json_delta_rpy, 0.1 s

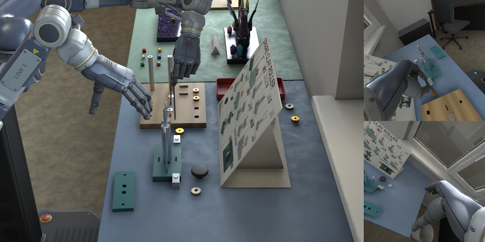R 361 -471 386, 0 0 -100, 100 0 0, 96, tips 15 -12 123, 21 106 124, 4 106 125, -13 107 122, -28 104 102. L 463 -16 191, -27 -1 -96, -1 100 -1, 6, tips 15 -32 124, 15 -62 125, 6 -45 63, -10 -42 56, -22 -41 51. Base. Camera 531 -1569 1100, -3 83 -56, 100 1 -3

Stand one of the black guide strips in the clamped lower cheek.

{"left": {"position": {"x": 4.1, "y": -21.9, "z": 1.6}, "grip": 0.00}}
